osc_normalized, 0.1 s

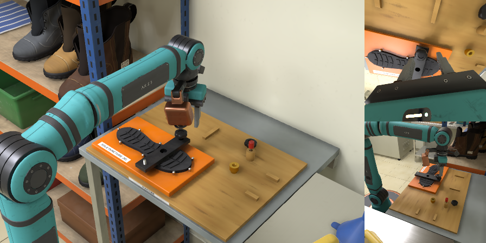R 596 143 124, 0 0 -100, 60 -80 0, 56. Camera -135 -809 981, 49 65 -58, 79 -61 -1

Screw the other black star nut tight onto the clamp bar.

[0.038, -0.025, 0.010, 0.001, 0.001, 0.288, -0.01]
